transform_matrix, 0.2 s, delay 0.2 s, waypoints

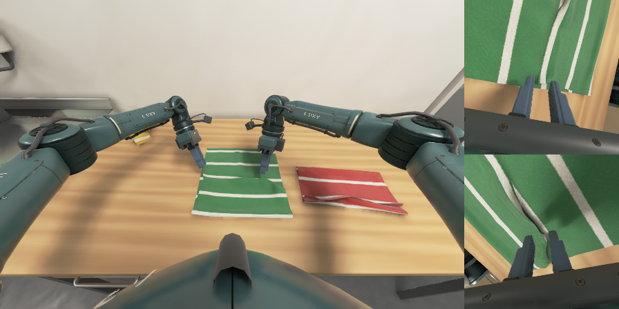R 485 -110 865, -37 12 -92, 82 -43 -38, 22. L 511 110 864, -46 -39 -80, -87 1 50, 22. Base. Head 0 43. Camera 112 0 1280, 73 0 -68, 0 -100 0
right matrix: 0.441 0.819 -0.366 0.485 0.895 -0.430 0.116 -0.110 -0.062 -0.379 -0.923 0.865; gripper: 0.022
left matrix: 0.186 -0.866 -0.463 0.511 -0.922 0.009 -0.388 0.110 0.340 0.499 -0.797 0.864; gripper: 0.022
base: 0.000 0.000 0.000
head: 0.001 0.752

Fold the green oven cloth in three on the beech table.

right matrix: 0.400 0.861 -0.314 0.489 0.916 -0.389 0.100 -0.116 -0.036 -0.327 -0.944 0.872; gripper: 0.035
left matrix: 0.146 -0.901 -0.409 0.518 -0.937 0.008 -0.351 0.108 0.319 0.434 -0.842 0.870; gripper: 0.035
